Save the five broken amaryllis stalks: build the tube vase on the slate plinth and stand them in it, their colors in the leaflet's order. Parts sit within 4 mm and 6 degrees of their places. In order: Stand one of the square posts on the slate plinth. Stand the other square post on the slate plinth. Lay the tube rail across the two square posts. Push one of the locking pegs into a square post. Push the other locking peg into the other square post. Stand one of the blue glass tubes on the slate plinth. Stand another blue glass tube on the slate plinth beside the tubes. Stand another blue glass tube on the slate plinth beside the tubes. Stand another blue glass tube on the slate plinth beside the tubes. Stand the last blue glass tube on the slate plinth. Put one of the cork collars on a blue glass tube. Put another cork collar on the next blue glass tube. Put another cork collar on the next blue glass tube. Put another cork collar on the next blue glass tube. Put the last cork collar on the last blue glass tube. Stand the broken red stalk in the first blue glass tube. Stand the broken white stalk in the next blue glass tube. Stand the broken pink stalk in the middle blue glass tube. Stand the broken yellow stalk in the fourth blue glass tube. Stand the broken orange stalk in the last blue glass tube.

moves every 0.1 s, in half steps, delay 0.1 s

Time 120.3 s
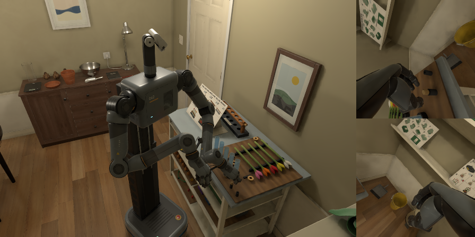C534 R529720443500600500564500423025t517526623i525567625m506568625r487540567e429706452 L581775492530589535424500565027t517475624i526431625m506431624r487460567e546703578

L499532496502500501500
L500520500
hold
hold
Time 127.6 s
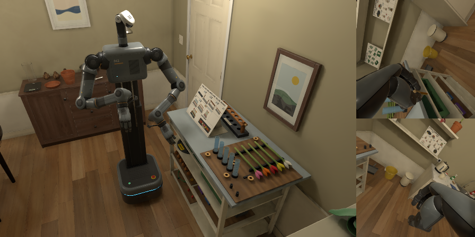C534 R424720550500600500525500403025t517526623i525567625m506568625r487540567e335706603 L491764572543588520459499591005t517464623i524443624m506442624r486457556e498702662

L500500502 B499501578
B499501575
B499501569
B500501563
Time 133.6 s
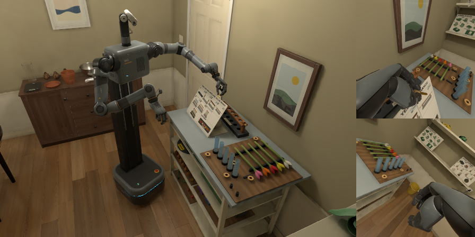C534 R471720571500600500563500422025t517526623i525567625m506568625r487540567e371706583 L581716661478576439403483514005t516464623i524444624m506442624r486457556e501657750

L528504606481474500500
L524502607481476500500
L519502607484476499500t502484495
L517502609484474499500
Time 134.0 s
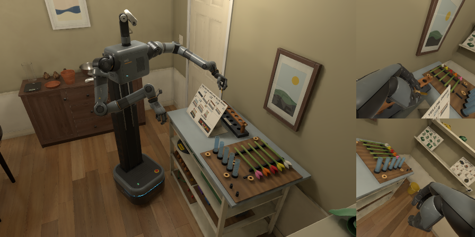C534 R471720571500600500563500422025t517526623i525567625m506568625r487540567e371706583 L588716684490565425401483498005t516464623i524444624m506442624r486457556e491657758

L512504609484474499500
L513504607486476498500
L511506607486476498500
L512512605486476497500t501485494e462534506
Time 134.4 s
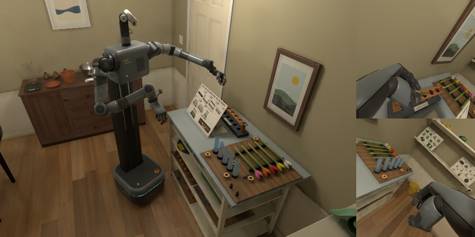C534 R471720571500600500563500422025t517526623i525567625m506568625r487540567e371706583 L591716708507557418403484481005t517464623i524444624m506442624r486457556e480663764

L510534598488478498500t501486495i500505498m500509495e472542497
L510558583489480496500e485558482
L508582558492486497500
L505600529496492499500
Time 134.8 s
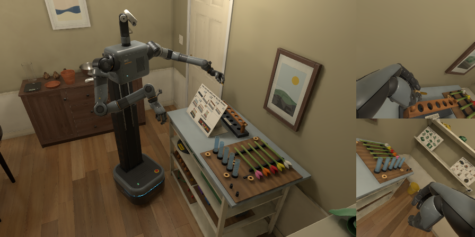C534 R471720571500600500563500422025t517526623i525567625m506568625r487540567e372706583 L593725728521548415407483468005t517464623i524443624m506442624r486457556e474673763

L503608511t501484494i500506498m500510495
L502608501
L502600494
L503590492
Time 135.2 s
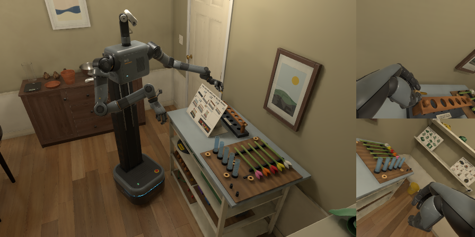C534 R471720571500600500563500422025t517526623i525567625m506568625r487540567e372706583 L594748730522547415407483466005t517464623i524443624m506442624r486457556e477688751

L504568489
L504544487
L504520493
L501506498
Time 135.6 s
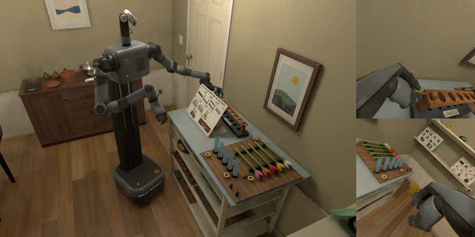C534 R471720571500600500563500422025t517526623i525567625m506568625r487540567e371706583 L594761727522547415407483466005t517464623i524443624m506442624r486457556e484694740

hold
hold
L500500500
hold
hold
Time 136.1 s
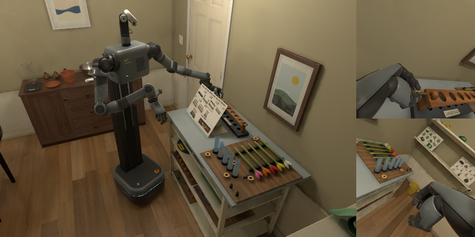C534 R471720571500600500563500422025t517526623i525567625m506568625r487540567e372706583 L594762727522547415407483466005t517464623i524443624m506442624r486457556e485694739

hold
Le504490508
Le508482515
Le511478518
Le511476516
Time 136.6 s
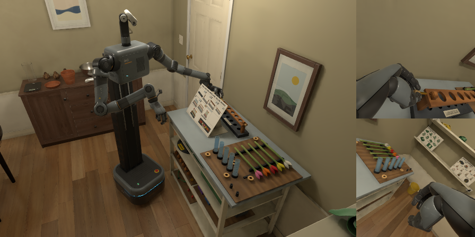C534 R471720571500600500563500422025t517526623i525567625m506568625r487540567e372706583 L595762727523548415407483466005t517464623i524443624m506442624r486457556e486692741

Le515476513
L497500501e513480511
hold
hold
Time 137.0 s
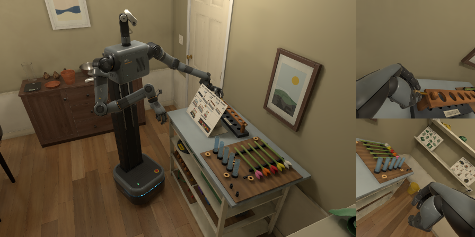C534 R471720571500600500563500422025t517526623i525567625m506568625r487540567e372706583 L594762727523547415407483466005t517464623i524443624m506442624r486457556e488687744

hold
L494500492498500499500
L489502488
L493504489498498499500
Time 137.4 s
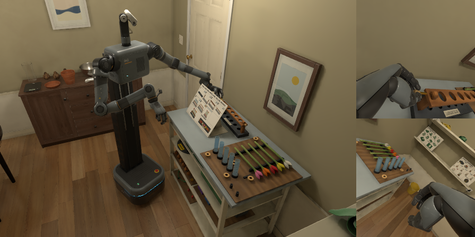C534 R471720571500600500563500422025t517526623i525567625m506568625r487540567e372706583 L594762726523547415407483466005t517464623i524443624m506442624r486457556e488687744

L501504492
L504506493
L506506496
L506508496
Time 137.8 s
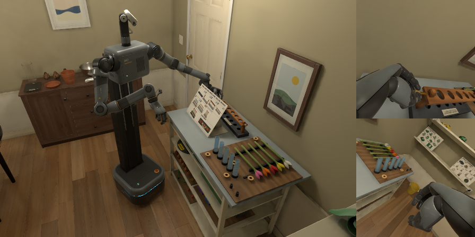C534 R471720571500600500563500422025t517526623i525567625m506568625r487540567e372706583 L594763725524546415408483465005t517464623i524443624m506442624r486457556e487688744

L504508495
L501506496
hold
hold
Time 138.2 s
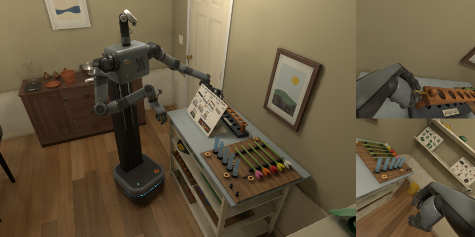C534 R471720571500600500563500422025t517526623i525567625m506568625r487540567e372706583 L594764724524546414408483465005t517464623i524443624m506442624r486457556e489689741

hold
hold
hold
hold
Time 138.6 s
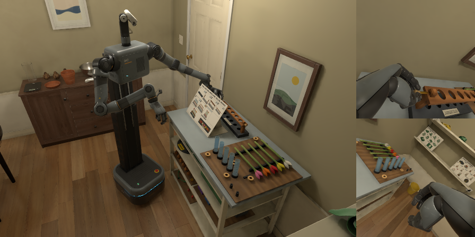C534 R471720571500600500563500422025t517526623i525567625m506568625r487540567e372706583 L594764724524546414408483465005t517464623i524444624m506442624r486457556e489689741

L498502499
hold
L502502494498502499500
L504500489
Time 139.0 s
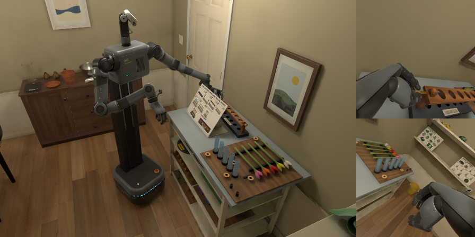C534 R471720571500600500563500422025t517526623i525567625m506568625r487540567e372706583 L594764724524546414408483466005t517464623i524443624m506442624r486457556e489689742

L504500489
L503500491500500500500
L503500492
L503500492
